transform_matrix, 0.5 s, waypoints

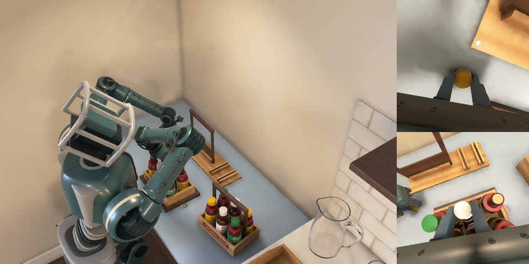R 372 91 162, 54 -7 -84, -13 -99 0, 31. L 465 282 15, 0 0 -100, 13 -99 0, 30. Base. Camera -226 -1058 1440, 40 63 -66, 84 -55 -2
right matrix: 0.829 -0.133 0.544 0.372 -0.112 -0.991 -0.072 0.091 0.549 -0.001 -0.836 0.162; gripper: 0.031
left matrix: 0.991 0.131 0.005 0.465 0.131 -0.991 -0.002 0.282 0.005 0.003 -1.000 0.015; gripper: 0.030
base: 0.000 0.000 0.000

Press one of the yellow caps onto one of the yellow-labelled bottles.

right matrix: 0.831 -0.133 0.541 0.373 -0.111 -0.991 -0.073 0.091 0.546 0.001 -0.838 0.148; gripper: 0.020
left matrix: 0.991 0.130 0.005 0.467 0.130 -0.991 -0.003 0.282 0.004 0.003 -1.000 0.014; gripper: 0.020
